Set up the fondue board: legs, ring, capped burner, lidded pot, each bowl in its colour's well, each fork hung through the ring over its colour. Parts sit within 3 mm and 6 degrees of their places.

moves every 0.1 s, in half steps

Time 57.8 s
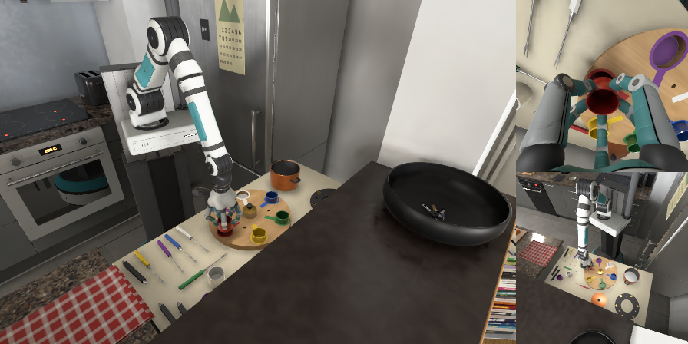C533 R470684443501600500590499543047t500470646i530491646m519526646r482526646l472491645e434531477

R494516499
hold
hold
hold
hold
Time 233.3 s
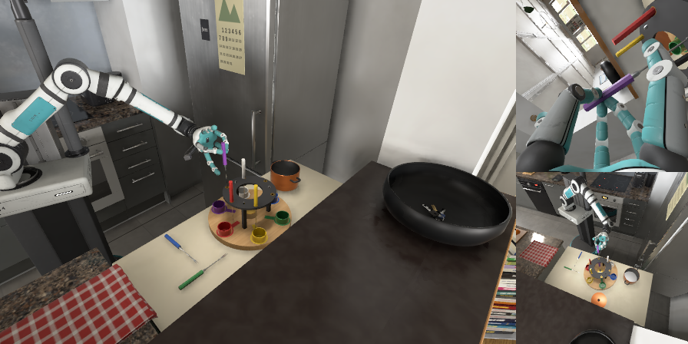C533 R468626476573507432568500573009t500487646i589471645m507510646r493510645l400468640e347562482

R497506500
R498514497
R502520493504500502500
R504524489506500505500
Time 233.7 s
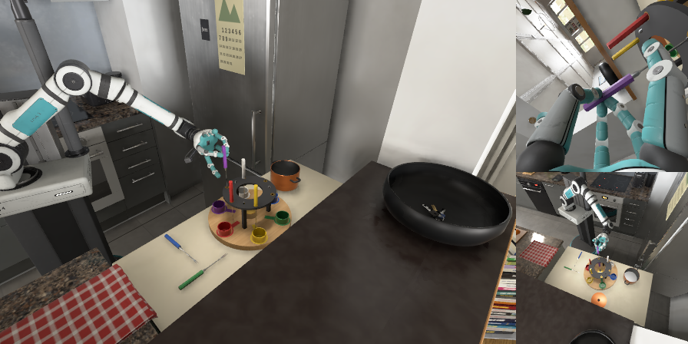C533 R469630475573509432568500573009t500487646i589471645m507510646r493510645l400468640e348563482

R503546490
R499570496501500502500t501523484m495480488r504482489
R498580501
R498576501
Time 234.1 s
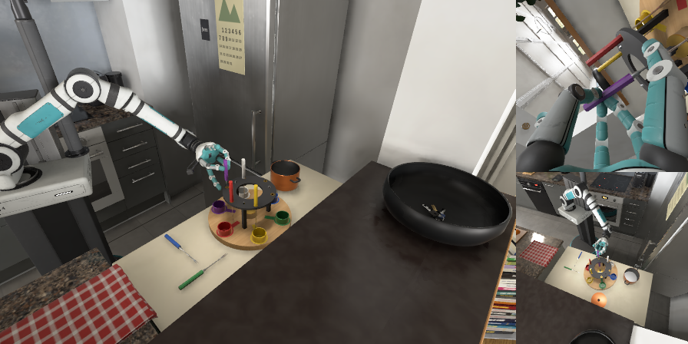C533 R469645474572511432569500573009t500487646i589471645m507509646r493510645l400468640e353570484

R497556500
R496532498
R496512498
R499502498
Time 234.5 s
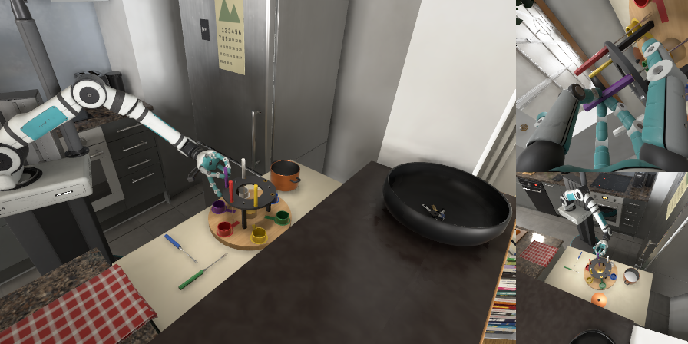C533 R469652474573511432568500573009t500487646i589471645m507509646r493510645l400468640e356575485

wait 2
Rt500518488m496485491r503487492
R497496500t500506497m499495498r501495498
Rt500499500m501500500r500501500
Rm501501500
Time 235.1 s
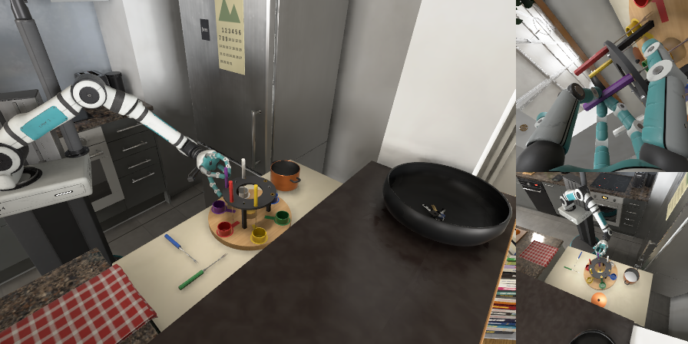C533 R469652474573511432568500573011t500485647i589471645m507510646r493510646l400468640e356575485

Rt500500499r499501499
Rt500500499
Rt500498500i502499499m502502500r497502500l499500499
R499494498t500493500i509497496m506507500r495506501l495498496
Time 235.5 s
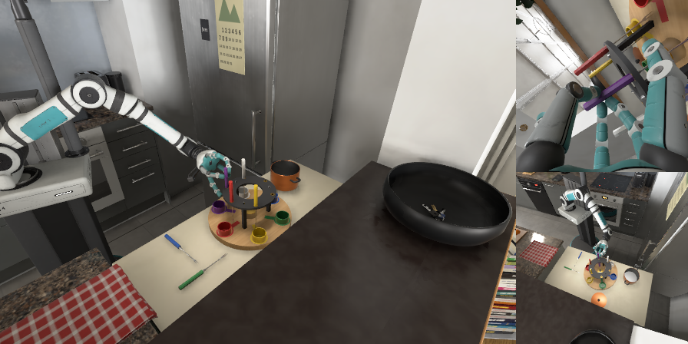C533 R469652474573511432568500573014t500483646i590471644m508512646r491512645l400468640e356575485

R499482498t500489500i513496493m508510500r493509501l493498494
R499466498t500492500i513496492m506508500l491497493
R496438495502500499500i512496491r497505501l492497493
R494414489504500502500i511496491l494498495
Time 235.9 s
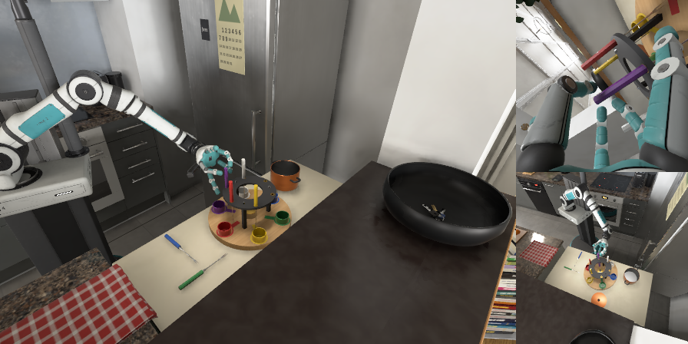C533 R469644474573511432568499573035t500474646i604467636m515520646r485520646l390464632e353570483

R490404473504498519500l497499497
R484410452505496536500i505498496
R480432433502490550500
R477458425503484558500l497499497
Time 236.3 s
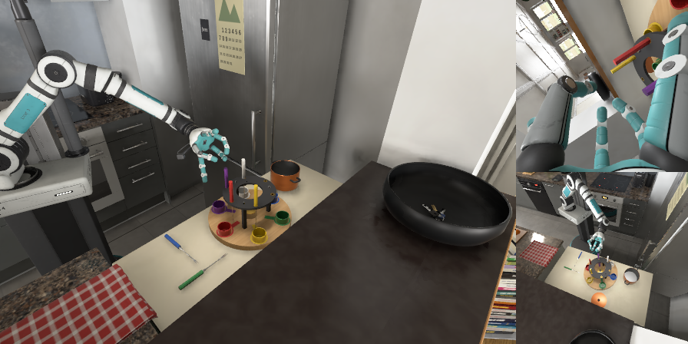C533 R466626465570531436564514576036t500474647i613463629m515521646r485521646l389464631e341552473

R477480422502480556500l497499497
R477494422499476553500
R476506421497474550500
R476514421497472547500
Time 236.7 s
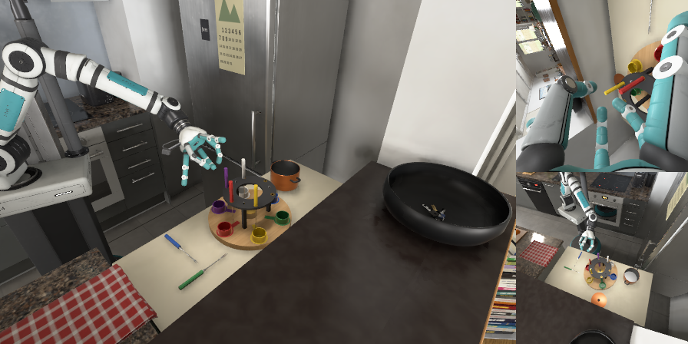C533 R461626448562558447539536585036t500474647i613463629m515521646r485521646l388464630e333543462

R476524421496472545500
R474530417495470544500
R473538416492470543500
R474544415493470545500
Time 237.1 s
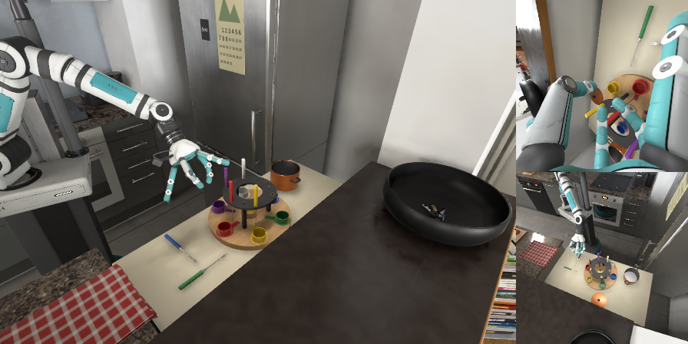C533 R456633430550575457506547588036t500474647i613463629m515521646r485521646l388464630e332542453

R475552416498470544500
R474558417500470544500
R475564419504468542500
R476570421510466540500
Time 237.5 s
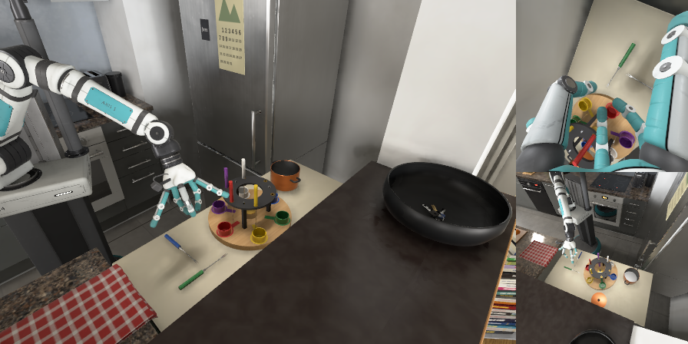C533 R450647411532589467470542586036t500474647i613463629m515521646r485521646l388464630e338547444

R476578423516466538500
R477586425519466533500
R479594431523466528500
R480600440525468521500
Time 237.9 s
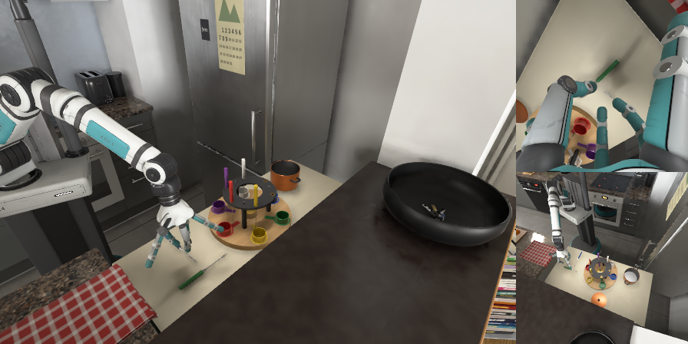C533 R445667395513598487440518578036t500474647i613463629m515521646r485521646l388464630e349560431

R484602452523474515500
R489596466517482510500
R492582479512488506500
R494556492507494502500
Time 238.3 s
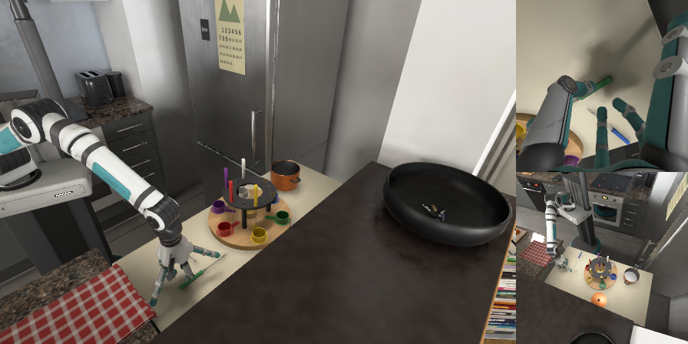C533 R443688387505600503428501570036t500474647i613463629m515521646r485521646l388464630e357576421

R496530498
R497510500500500500500
hold
hold
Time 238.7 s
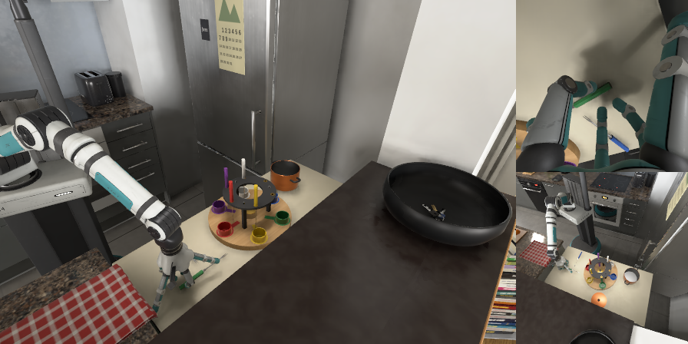C533 R443693387504600504428500569036t500474647i613463629m515521646r485521646l388464630e359579420

hold
R497498502
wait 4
R498496501
hold
hold
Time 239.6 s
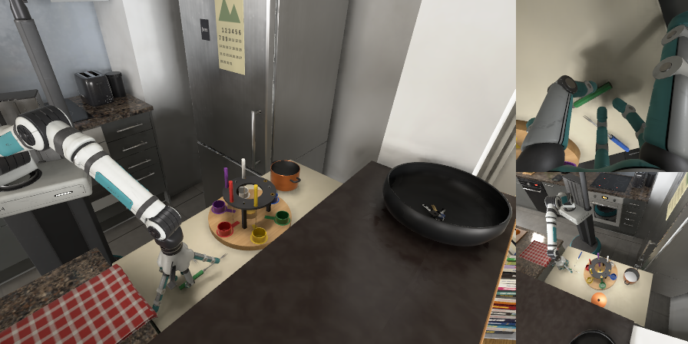C533 R443693387504600504428500569036t500474647i613463629m515521646r485521646l388464630e359579420

R497506502498500501500t500501500r500499500l499500499
R497516502t500504500m498497500r502497500
R497524502t500505500r503496500
R497528502t500505500m498497500r503496500
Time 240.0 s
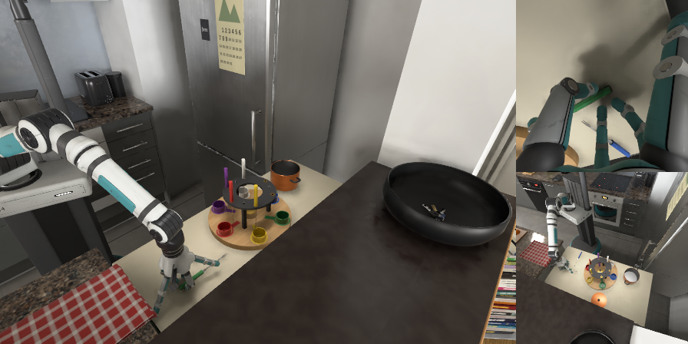C533 R442697387503600504428500569029t500478647i613463629m514519646r487518647l389464631e360581420

R498520501t500505500m497497500r503496500
R498510501t500505500m498497500r503496500
Rt500505500m498497500r503496500
Rt500505500m498497501r503496500
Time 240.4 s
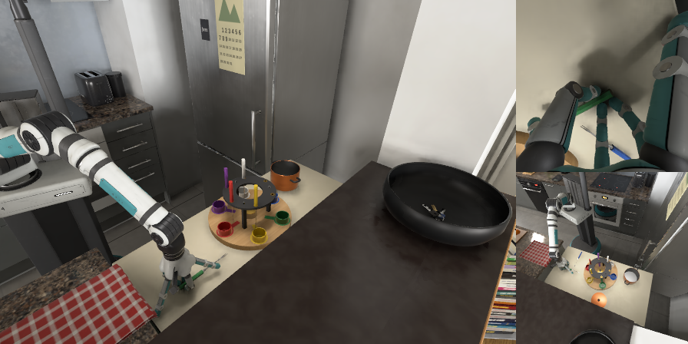C533 R443699387504600503428500569019t500484647i613463629m511516646r490514647l390464631e360583419

Rt500505500m498497501r503496500
Rt500505500m497496500r503495500
Rt500500499m497496500r500499499
Rm497496500
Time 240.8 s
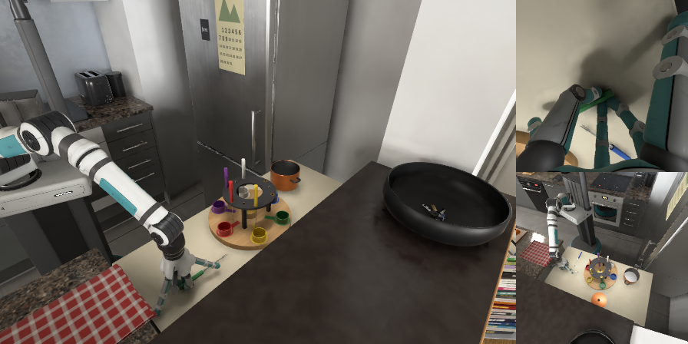C533 R443699387503600504428500569014t500485647i613463629m509512647r491512647l390464631e360583419

R497498500t500510495i499500501m496494496r506491495l499499499
R497492500t500520489i496501503m492489492r510486491l502500501
R496482501t500526483i493502506m489484487r513481486l505501504
R496466501i494502505l506502505
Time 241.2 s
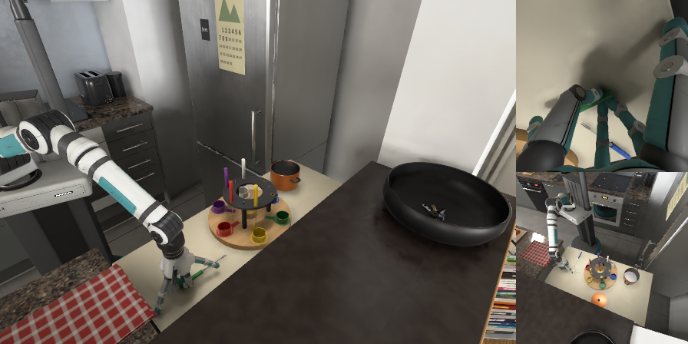C533 R442697387503600504428500569000t500495642i608465634m506508644r495507645l393465634e360582420

R491440502t500523484i494502505r511480485l506502505
R483416500t500513491i494502505r511487489l506502505
R471400501i494502504l506502504
R471414501t500493505i509497492m500503503r500502502l490497492
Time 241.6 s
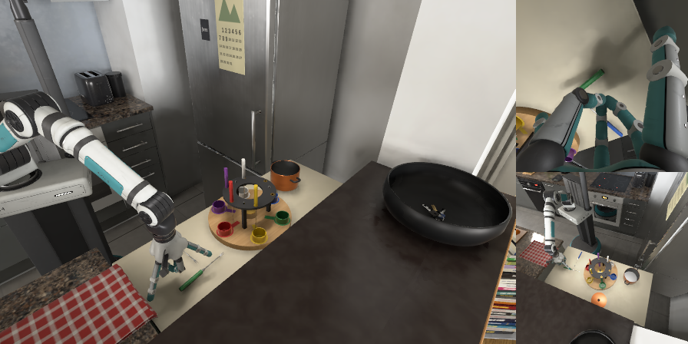C533 R438678387504600503428501569000t500497642i601467639m507506644r494506644l400467639e354570421

R483454500t500496505m499502503r501500502
Rm498501502
Rt500501502m497498501r503497501
R498496501t500504500m496496500r505495502
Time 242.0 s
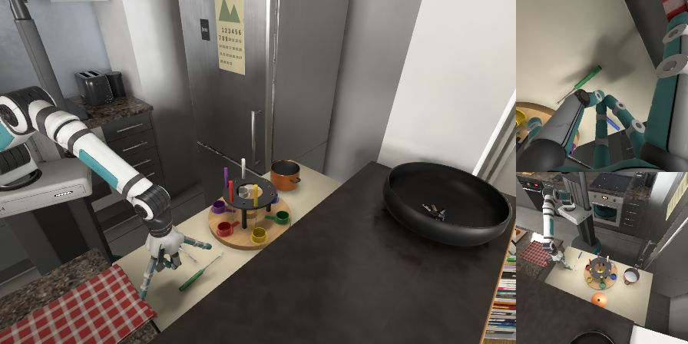C533 R437676387503600504428500569002t500493647i612463629m507508647r494507648l389464631e352567422

Rt500505500m495495502r505495501
R500498503t500496500m499501499r501501498
R505504504500498500500t500491499m503507499r497506497
R514516509500494500500t500493497m501505495r499504494
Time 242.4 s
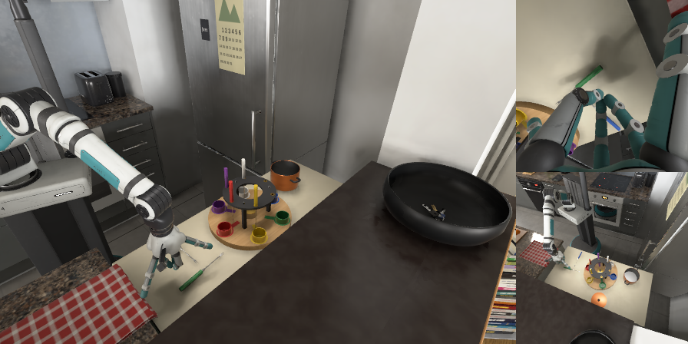C533 R439676388503600504427500568006t500489647i613463629m508509648r493508648l389464631e352568422

R525536514500492500500t500488500m505509498r494511499
R532554516500492500500t500488500m507510499r493511499
R531560515500492500500t500489501m507510501r493511501
R523552511500492497500
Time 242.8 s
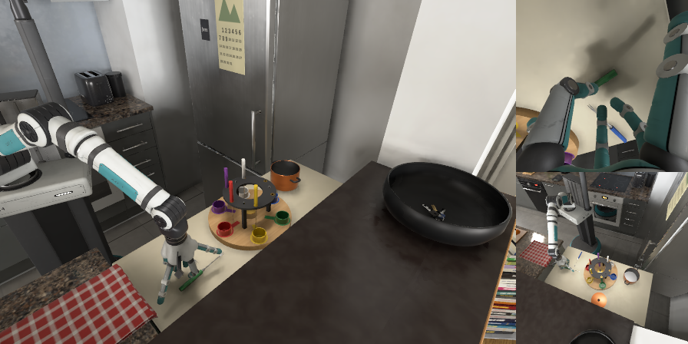C533 R446689391502600504423499563031t500476646i613463629m514519646r486519646l389464631e359578422

R513536508
R505518504t500499500r499501500
R500506503500500500500
hold
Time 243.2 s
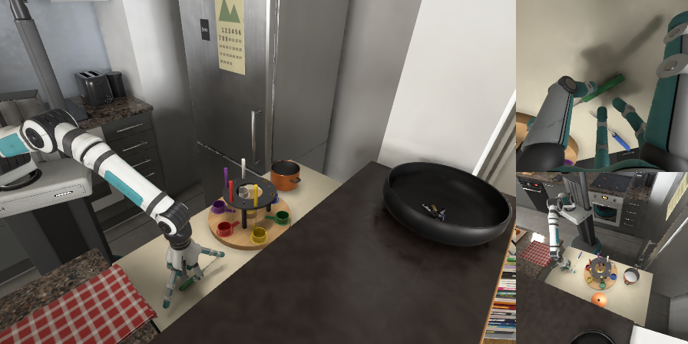C533 R447693391503600504422500562036t500474647i613463629m515521647r485521647l389464631e361582422

hold
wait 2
R499508498t500503500m498497500r502497500
R499520498t500505500m497495500r503496500
R497528500t500505500m497495500r503496500
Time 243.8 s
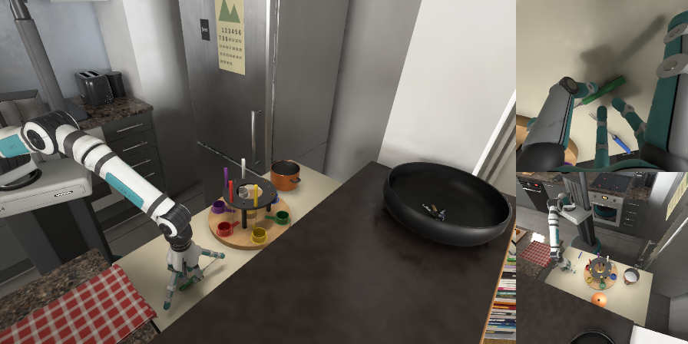C533 R447695391503600504422500563031t500477647i613463629m514519647r486519647l389464631e362584422

R498526501499498498500t500505500m496495500r503496500
R498518501t500505500m496495500r503496500
R498510501t500505500m496495499r503496500
Rt500505500m497495500r503495500
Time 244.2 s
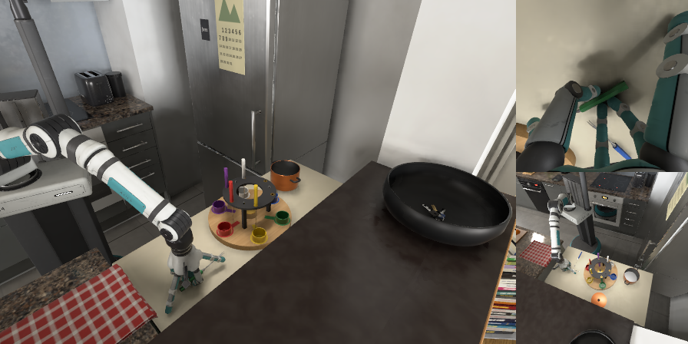C533 R447699391503600504421500562018t500483647i613463629m509513647r490515647l389464631e363586421

Rt500505500m497496500r503495500
Rt500501500m500500501r503495499
Rt500501499m500499499r501498499
Rt500510494i498501502m495493495r505493495l500500499
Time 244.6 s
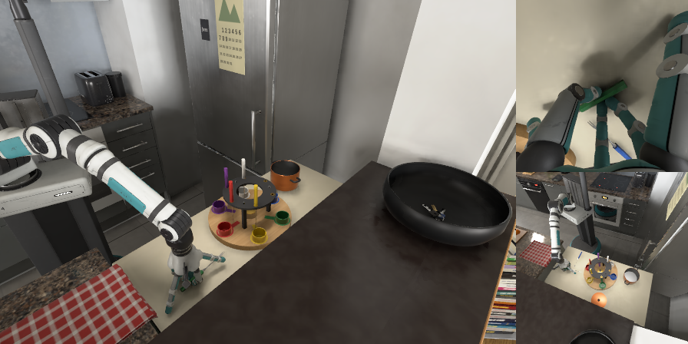C533 R448699391503600504421500562013t500485647i613463629m508511647r492511647l389464631e363586421

Rt500519488i494502505m490486490r510487490l502501502
R496500501t500525483m487482486r513482486l505502504
R496494501t500523485i494502505r511483487l506502505
R497480502i494502505m489483487l506502505
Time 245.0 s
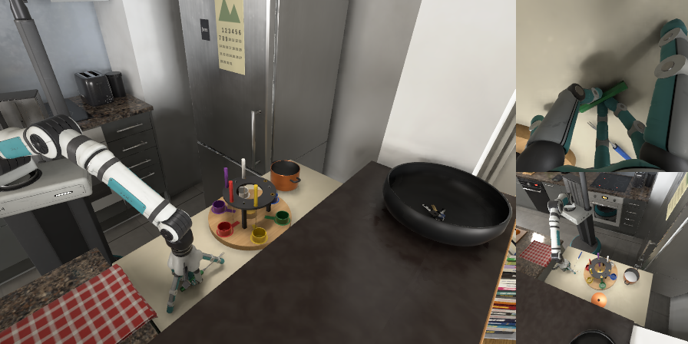C533 R448699391503600504421500562009t500487646i607465634m506510646r494510646l394466635e362586421

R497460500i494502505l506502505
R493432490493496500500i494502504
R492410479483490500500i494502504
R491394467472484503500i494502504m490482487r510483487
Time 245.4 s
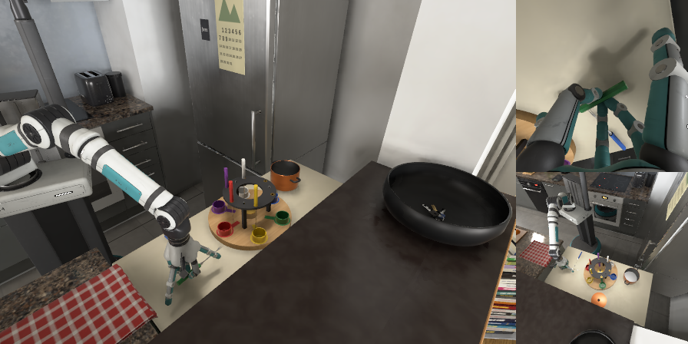C533 R447686388504600498419504559009t500487646i600468639m506510646r494510646l400467640e359577423

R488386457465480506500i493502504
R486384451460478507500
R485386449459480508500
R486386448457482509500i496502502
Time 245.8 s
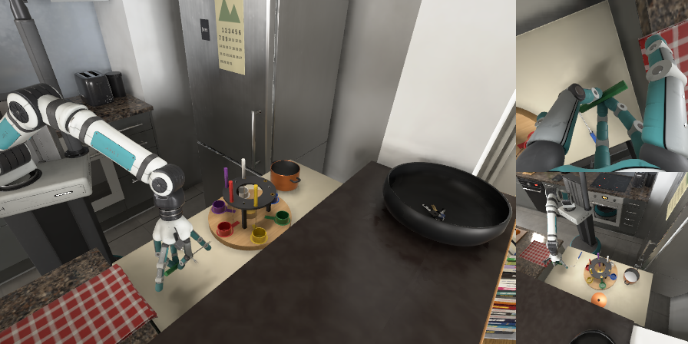C533 R444661377501595470411515543008t500487646i593469643m506510645r494510646l400468640e353565428

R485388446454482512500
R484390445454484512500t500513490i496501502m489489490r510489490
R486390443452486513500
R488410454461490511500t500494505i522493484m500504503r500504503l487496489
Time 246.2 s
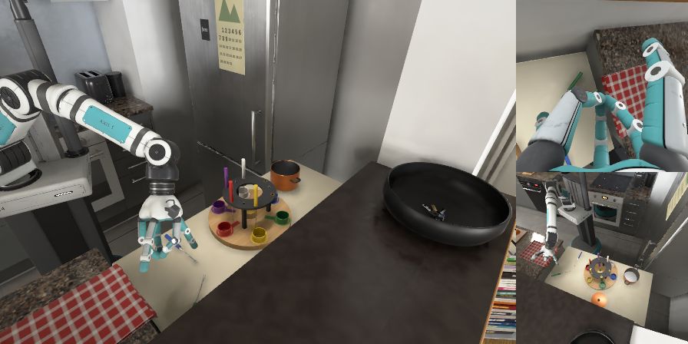C533 R441636364499580440405518525000t500495641i589471645m506504643r494505643l400468640e348558432

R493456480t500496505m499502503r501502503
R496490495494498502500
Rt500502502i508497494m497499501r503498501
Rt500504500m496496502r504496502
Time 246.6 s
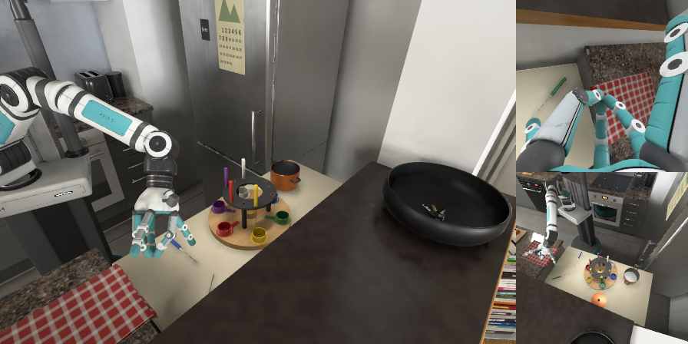C533 R441631361499574433404517521003t500492647i612464629m507507647r493507647l388464630e347557432

Rt500504500m495496502r505495502
Rt500511494i497501503m492492493r508491493l502501502
Rt500519487i495502504m486484485r514483485l506502505
Rt500521485i493503506m485482485r516482484
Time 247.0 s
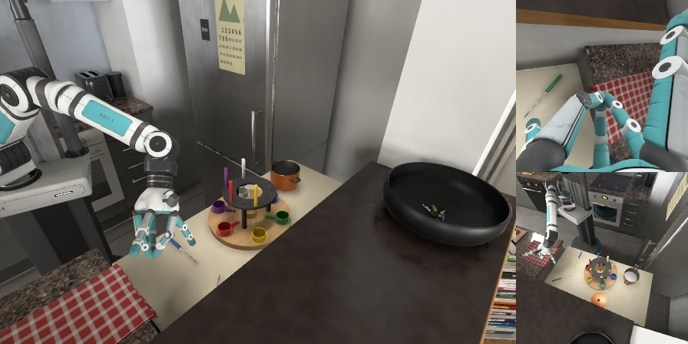C533 R441631361498574433404517521000t500496646i611464631m506505648r494505649l389464631e347557432

Rt500514491i494502505m488488491r512487490l506502505
Rt500506497i494502505m493493496r507493496l506502505
Rt500501499i494502505m495497497r505497497l506502505
Ri494502504m495497497r505497497l506502504
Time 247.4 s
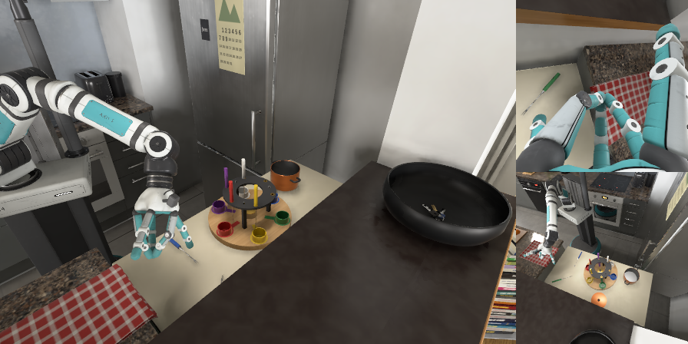C533 R441631361498574433404517521000t500495646i603467637m506505649r494505650l397467637e347557432

Ri497501502m495497497l505501503
Ri500500499l502500501
R496496501i501500499
R491494504t500497500i503499498m498501499r502501499l497499498
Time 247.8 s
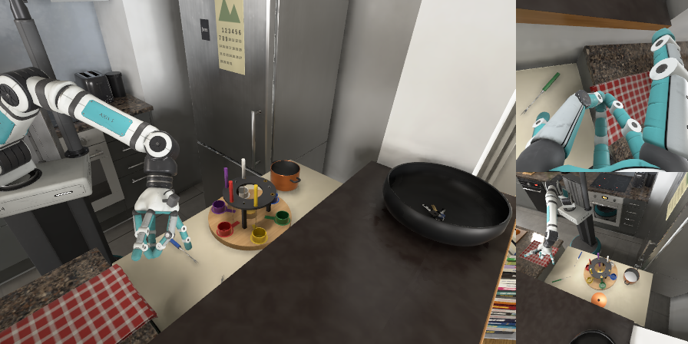C533 R441631361498574433404517521000t500495646i600468639m506506649r493506649l401467640e347557432

R483496507t500486501i508497494m505510499r495510499l491497494
R471516514t500482501i510496492m508514498r492514498l488496491
R455538520t500482500i509497492m509515500r491516498l490497492
R446560525t500489500i506498495m507511499r493511499
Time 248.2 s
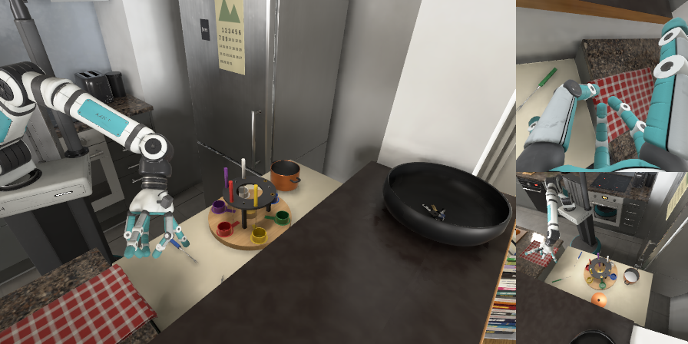C533 R435635364498574433404517521026t500478647i610464632m512517647r488517647l390464632e344554434

R443572527
R451572524
R461564518
R474548512m500499500r500499500
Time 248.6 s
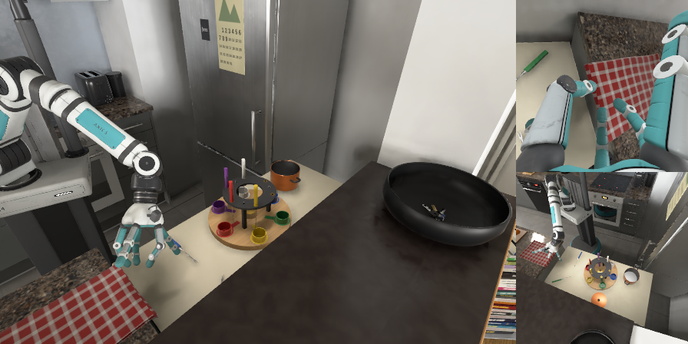C533 R425651369499574433404518521039t500472647i613463629m516522647r484523647l387463629e342551435

R485530506t500501500m500499500
R492512503
R497502502
hold
